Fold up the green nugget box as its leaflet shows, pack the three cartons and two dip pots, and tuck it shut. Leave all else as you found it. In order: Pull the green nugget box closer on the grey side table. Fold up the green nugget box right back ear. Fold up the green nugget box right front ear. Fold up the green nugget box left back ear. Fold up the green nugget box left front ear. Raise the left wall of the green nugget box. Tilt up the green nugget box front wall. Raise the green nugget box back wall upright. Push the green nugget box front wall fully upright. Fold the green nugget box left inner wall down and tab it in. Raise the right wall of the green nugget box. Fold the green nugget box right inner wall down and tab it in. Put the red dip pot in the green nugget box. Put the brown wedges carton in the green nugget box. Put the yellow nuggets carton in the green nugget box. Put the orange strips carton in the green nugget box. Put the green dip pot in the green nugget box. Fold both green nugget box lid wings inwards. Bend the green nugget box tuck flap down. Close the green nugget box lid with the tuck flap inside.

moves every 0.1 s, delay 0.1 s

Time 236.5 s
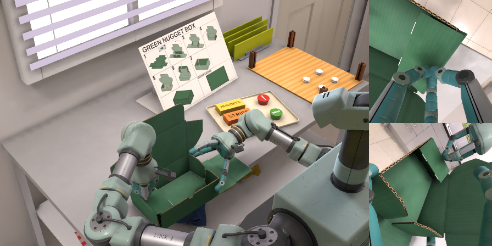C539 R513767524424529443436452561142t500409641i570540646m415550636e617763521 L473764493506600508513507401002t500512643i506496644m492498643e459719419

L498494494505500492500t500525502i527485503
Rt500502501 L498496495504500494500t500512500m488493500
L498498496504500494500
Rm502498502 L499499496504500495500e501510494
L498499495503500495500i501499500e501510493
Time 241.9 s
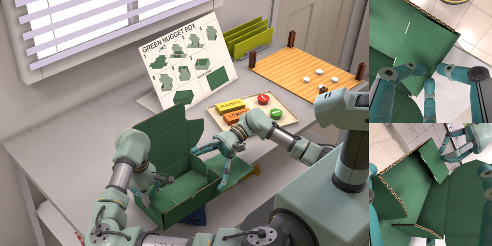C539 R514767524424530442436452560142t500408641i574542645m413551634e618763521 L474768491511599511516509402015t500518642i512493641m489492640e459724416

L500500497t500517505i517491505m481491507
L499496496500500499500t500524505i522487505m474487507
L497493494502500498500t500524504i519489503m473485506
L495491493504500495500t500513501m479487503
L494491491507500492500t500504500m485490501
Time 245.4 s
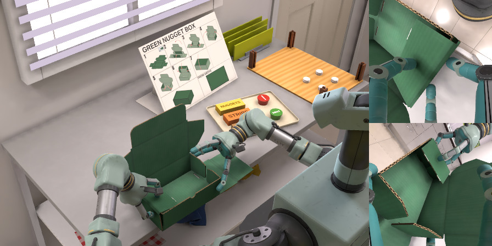C539 R514767524424530442436452560142t500408641i574542645m414550635e618763521 L476772491533590527520521404063t500540647i534480647m466481647e460733406

L506505504486500517500i500501500m499498500e503486532
L505506502485500518500t500491498i488507497m512507497e504486532
L504507501486500518500t500490497i487507496m515509496
L502510500489500514500t500494498i493504498m509505498
L501513500492500511500t500496499i495503499m506503499
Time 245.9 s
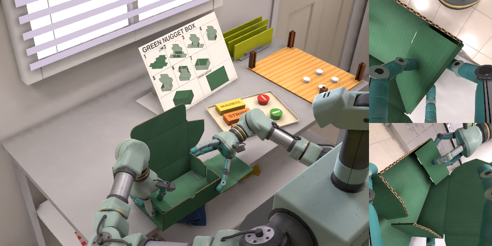C539 R514767524424530442436452560142t500408641i574542645m414550635e618763521 L476776492511599509516507402046t500533645i526485644m473486645e461728416

L501516500493500508500t500497500
L501518500493500508500m504501500
L501516500493500509500t500496500i496502500m505501500
L500514501493500509500t500495500i495503500m506502499
L500509501494500507500t500495499i494503499m507502498
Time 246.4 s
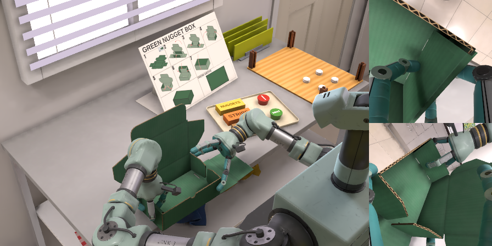C539 R514767524424530442436452560142t500408641i574542645m414550635e618763521 L476782492500600500516500401037t500528645i522487644m477488645e463728422

L501506500496500505500t500494499i493504498m508503498
Lt500496500i497502500m505501500
Lt500499501i500500501m502499501
Li502498502m500498501
Lm500498501
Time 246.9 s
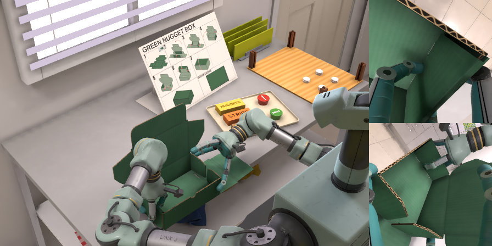C539 R514767524424530442436452560142t500408641i574542645m413551635e618763521 L476784492496600496516497401030t500525645i519489645m480490644e464728425

Li501499501m500498501
Lt500501501i501500501m500498501
Lt500498500i497502499m503500500
Lt500488496i484509492m516507493
L500499499t500485493i481511489m519509490
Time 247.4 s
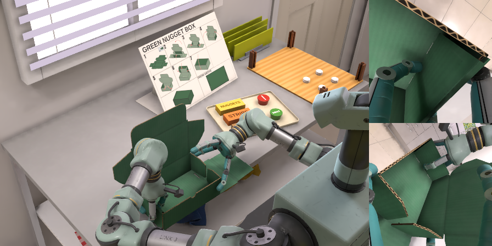C539 R514767524424530442436452560142t500408641i574542645m413551635e618763521 L476784492496600496516497401027t500523645i517490644m481491645e464728424

Lt500484494i483510491m520509490
L500498500t500487495m516506492
Li488507494m515504493
L500497499t500488494i486509492m515504493
L500497499t500487494i484511491m516505492
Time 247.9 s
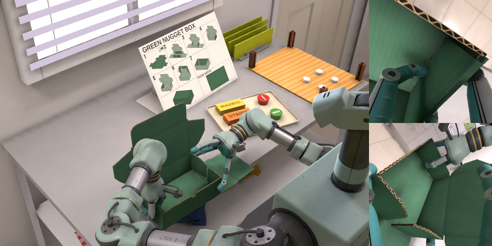C539 R515767524424531442436452560142t500408641i574542645m413551634e618763521 L475784491496600496516497401010t500515643i511494642m489497642e464728424

L499497499t500486493i483511489m517505491
Lt500485493i481512488m518505490
Lt500484492i479513486m519505489
Lt500484491i478514485m520505488
L500498500t500483490i477515483m520505487
Li476515482m521505487
Lt500482489i475516481m521505486
L500498499i475514481m522509483
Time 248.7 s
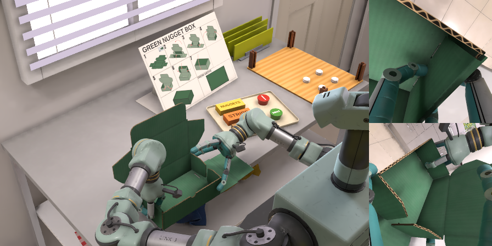C539 R514767524424530443436452560142t500408641i574542645m413551634e618763521 L475784491496600496516497401006t500512643i511494643m492499642e464728424

Lt500481488i474515480m523510482
L500498499
Lt500480487i472516478m523508482
hold
Lt500479486i471517477m524508481
Li470517476m524509480
Lt500478485i470518475m525509479
Lt500477484i469518474m525509478
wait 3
L501500500499499501500
L501501500499500502500
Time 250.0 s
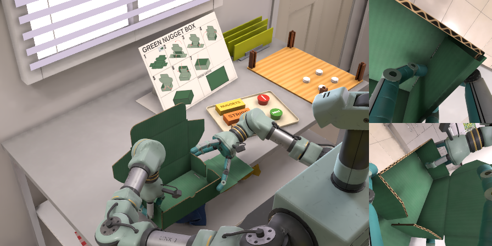C539 R514767524424530443436452560142t500408641i574542645m413551634e618763521 L475784491496600497516497401005t500512643i511493643m494502640e464728424

L501502500498500502500
L501502500498500503500
L501503500t500478485i470518475m524510479
L501504499498500502500t500485491i477513484m516505488
L501504499t500500499i495503498m499496501
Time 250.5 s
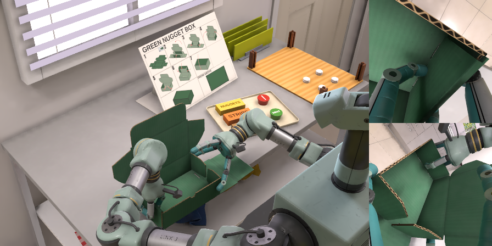C539 R514767524424530443436452560142t500408641i574542645m412551634e618763521 L475784491493600495515496401005t500512643i511494642m494503640e465728425

Lt500512503i509495503m485488506
L500503499500499500500t500513504i511493505m483486507
L501502498501499499500t500513504i512493504m482485506
L500498498i507496502m493492502
L500497498502500499500t500501500m499497500
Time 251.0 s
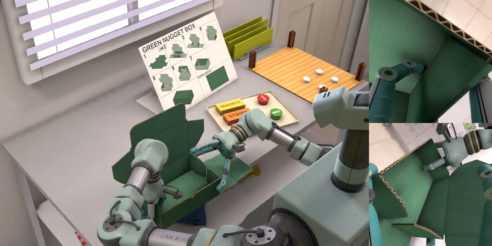C539 R514767524424530442436452560142t500408641i574542645m413551634e618763521 L475785492494600495516496401037t500527647i521488646m476487647e465728425

Lt500498500m503500500
L500497499502500498500i501499501
Li499500500
L500497498501500498500i498501500
L500497498501500498500
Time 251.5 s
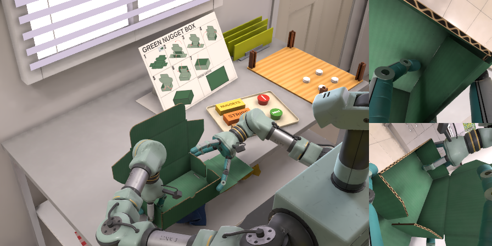C539 R514767524424530442436452560142t500408641i574542645m413551634e618763521 L474785492496600497516497401035t500525647i523487647m478487647e464729424

hold
L501498499501500499500
hold
hold
hold
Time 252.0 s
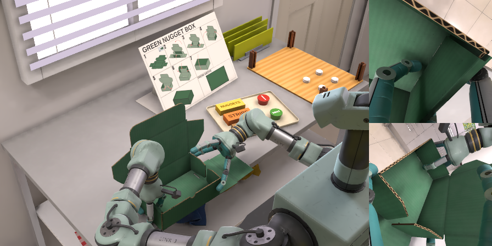C539 R514767524424530442436452560142t500408641i574542645m413551634e618763521 L475785491497600498515498401034t500525647i521488647m478487647e464729423

L499496498501500499500
L499492498
L498482497502500498500
L498471497502500498500e494487498
L498460497e492478500
L499454498t500494500i496502500m504503500e492473502
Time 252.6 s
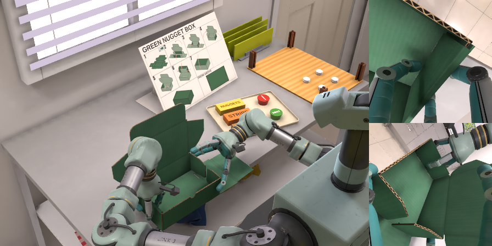C539 R514767524424530442436452560142t500408641i574542645m413551634e618763521 L474776491500600500515500401034t500525647i521488647m478487647e462725422

L500454499502500498500i495503500m505503500
L501461499504500497500t500494500i495503500m505503500
L501473499507500495500t500494500i495503500m505503500
L501484499509501493500t500494500i495503500m505503500
L500492500511501492500t500494500i495503500m505503500
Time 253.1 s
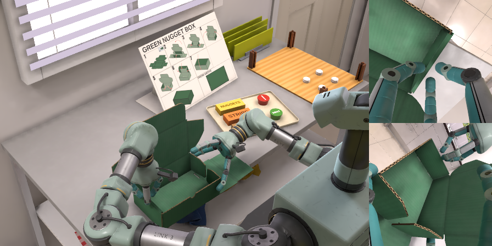C539 R514767524424530442436452560142t500408641i574542645m413551634e618763521 L474764491505600507515506401015t500515647i514492647m486492647e459718419

L501496500512501491500t500494499i495503499m505503499
L501498500513501491500t500494499i495503499m505503499
L501498500513501491500t500494500i495503500m505503500
L501498500513501491500t500495500m504502500
L501497500513501491500t500496500i496503500m504502500
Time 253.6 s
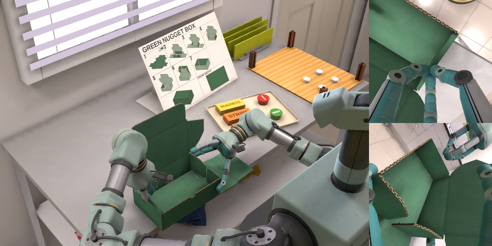C539 R514767524424530442436452560142t500408641i574542645m413551634e618763521 L474763492516596522515519403002t500507647i508495647m492495647e458724411

L501498500513501491500t500498499i497502499e504523483
L501498500513501492500t500495498i494504497m505504497
L501498500511501493500m506504497
L501498500509501494500
L501498500506500496500m505503497
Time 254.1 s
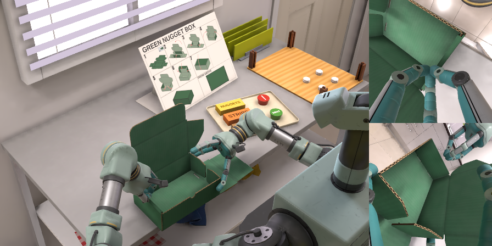C539 R514767524424530442436452560142t500408641i574542645m413551634e618763521 L475763493527589537517533407000t500506647i507496647m493496647e459732404

L501499499504500497500t500495497
L501499499
hold
Lt500495498
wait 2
Rt500505502i495497502m508495506 L501501499
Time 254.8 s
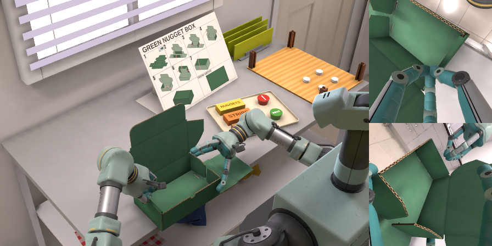C539 R514767524424530442436452560142t500408641i574542645m413551634e618763521 L475763493529587539518535408000t500506647i507496647m493495647e459733403

Rt500510504i487493505m514491509 L501503499
Rt500516506i478488506m521486511 L501507499i495503497
Rt500515506i480489505m520486510 L501509499
Rt500512504i490494502m513489507 L501510499t500496497
Rt500508503i502501499m507490505 L501509499
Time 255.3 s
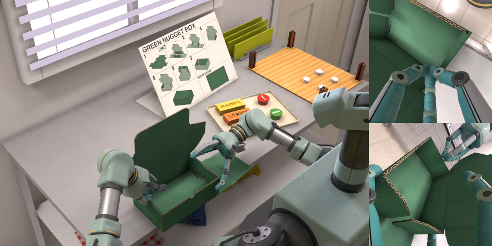C539 R514767524424530442436452560142t500414644i552530652m421550639e618763521 L475766493529587539518535408000t500506647i507495647m493495647e460735402

Rt500505502i509506498m503491504 L500508499t500496498
Rt501502501i512507497m502492503 L500509499m504503497
Rt501501501i511506497m501494502 L500510498t500486492i482511487m518511487
Ri509505497m501495502 L500512498t500476482i469519471m531519471
Rt500501501i507504498m501496502 L499511498t500471476i464523461m536523462
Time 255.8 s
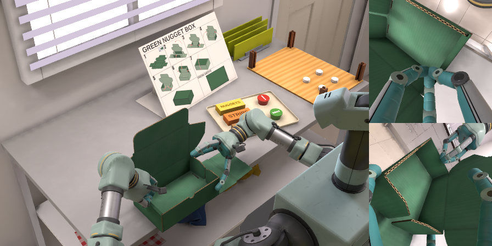C539 R514767524424530442436452560142t500412643i565538648m418548638e618763521 L475768493530587540518536408000t500502645i506494646m495493646e461737402

Ri505503498m500497501 L498510498
Rm500498501 Lt500474479
Rt500501500i502501499 Lt500474479
Ri502501499m500498500 Lt500473479i464524462m535525463
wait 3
Rm501499501 L498505498
